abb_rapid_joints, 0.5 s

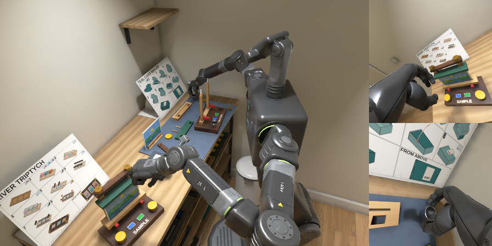R joints 82 83 -120 59 79 -26 48, 353 -768 884, 0 0 -100, 60 -80 0, 48, tips 15 16 124, 23 78 125, 6 79 125, -10 40 66, -21 39 59. L joints 109 78 -94 124 69 -58 41, 456 289 1176, 26 -5 -97, -94 21 -26, 24, tips 15 -27 124, 24 -66 125, 6 -66 125, -10 -41 66, -22 -40 59. Torso joints 374. Base. Camera 228 873 1860, 10 -80 -59, -99 -8 -7
T_ROB_R: MoveAbsJ [81.5,83.2,-119.8,59.0,79.0,-26.0,47.9], vmax, fine, tool0;
T_ROB_R: g_MoveTo 47.6;
T_ROB_R: Set_thumb [14.8,15.8,124.2];
T_ROB_R: Set_index [23.5,78.0,124.9];
T_ROB_R: Set_middle [6.1,78.7,125.2];
T_ROB_R: Set_ring [-9.7,40.2,66.0];
T_ROB_R: Set_little [-21.5,39.5,59.0];
T_ROB_L: MoveAbsJ [108.6,78.2,-93.6,124.1,69.1,-57.7,41.4], vmax, fine, tool0;
T_ROB_L: g_MoveTo 24.3;
T_ROB_L: Set_thumb [14.7,-27.1,123.9];
T_ROB_L: Set_index [24.1,-66.3,125.1];
T_ROB_L: Set_middle [6.2,-66.5,125.3];
T_ROB_L: Set_ring [-9.7,-40.6,66.4];
T_ROB_L: Set_little [-21.5,-39.6,59.2];
Set_torso [374.1];
Set_base [0.0,0.0,0.0];

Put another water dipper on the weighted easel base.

T_ROB_R: MoveAbsJ [81.2,82.9,-119.9,58.4,79.6,-25.7,47.6], vmax, fine, tool0;
T_ROB_R: g_MoveTo 25.7;
T_ROB_R: Set_thumb [14.8,27.8,124.2];
T_ROB_R: Set_index [23.5,66.5,124.9];
T_ROB_R: Set_middle [6.1,66.6,125.3];
T_ROB_R: Set_ring [-9.7,40.2,66.2];
T_ROB_R: Set_little [-21.3,39.4,58.7];
T_ROB_L: g_MoveTo 24.0;
T_ROB_L: Set_thumb [14.7,-27.2,123.9];
T_ROB_L: Set_index [24.0,-65.7,125.0];
T_ROB_L: Set_middle [6.2,-65.9,125.2];
T_ROB_L: Set_ring [-9.7,-40.6,66.5];
T_ROB_L: Set_little [-21.4,-39.6,59.2];
Set_base [0.0,0.1,0.0];
